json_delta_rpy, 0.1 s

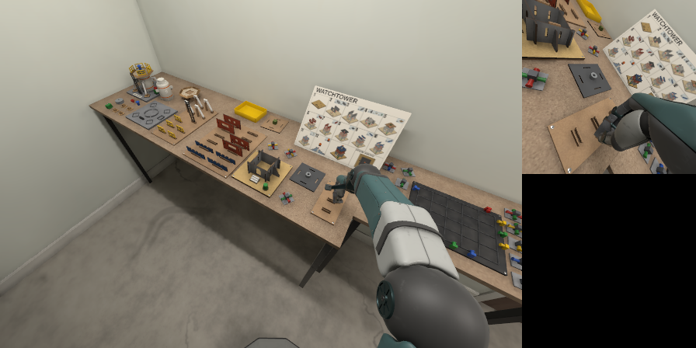R 225 678 79, 0 -17 -99, 20 97 -16, 0, tips 15 41 124, 23 55 125, 7 55 125. Base. Head 91 50. Camera -61 251 732, -1 64 -77, 100 1 0

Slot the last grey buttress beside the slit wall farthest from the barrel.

{"arm": {"position": {"x": -0.6, "y": -5.1, "z": 0.3}, "rotation": {"roll": -2.0, "pitch": -1.0, "yaw": 3.6}}}
